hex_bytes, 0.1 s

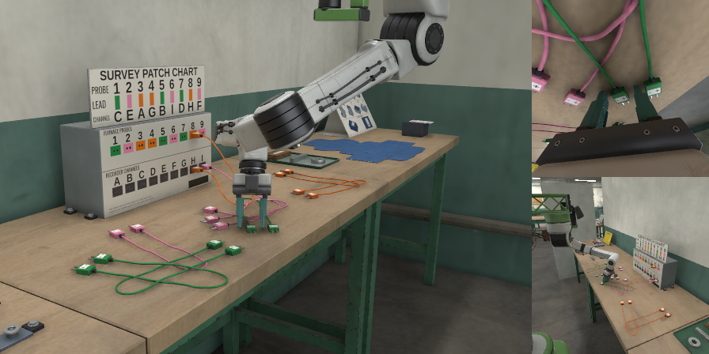R -27 430 1252, 0 93 -38, 100 0 -1, 46. Base. Camera 449, 1 24 97, 100 -2 0

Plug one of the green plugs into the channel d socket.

800800800800800800F05800800800
